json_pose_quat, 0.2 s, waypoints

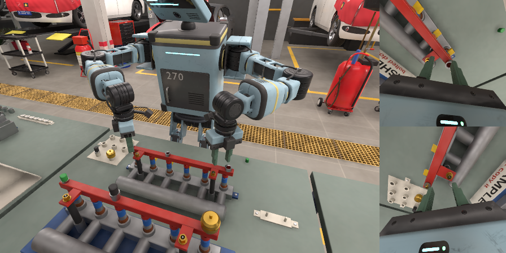R 524 -65 1021, 0 0 -100, 79 62 0, 44. L 493 281 1021, 1 0 -100, -62 78 -1, 40. Base. Camera 1019 340 1486, -80 -27 -54, -32 95 0
{"right": {"position": [0.524, -0.065, 1.021], "rotation": [0.002, 0.438, 0.899, 0.001], "gripper": 0.044}, "left": {"position": [0.493, 0.281, 1.021], "rotation": [0.004, -0.330, 0.944, -0.003], "gripper": 0.040}, "base": [0.000, 0.000, 0.000]}

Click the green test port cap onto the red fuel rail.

{"right": {"position": [0.509, -0.125, 1.022], "rotation": [0.002, 0.434, 0.901, 0.001]}, "left": {"position": [0.438, 0.304, 1.021], "rotation": [0.001, -0.334, 0.943, -0.006]}}
